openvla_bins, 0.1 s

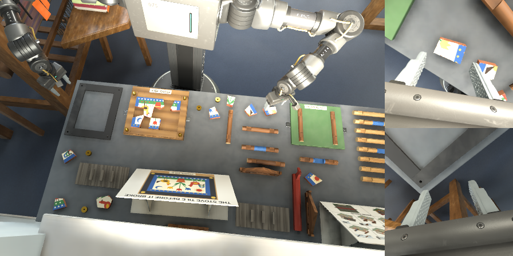R -600 -188 1194, -1 35 93, -53 79 -30, 64. L 387 -109 1233, -1 35 94, -94 32 -13, 73. Base. Camera 1179, 1 -35 -94

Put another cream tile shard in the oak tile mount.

128 128 128 128 128 128 149 128 130 133 128 128 128 169 128 128 128
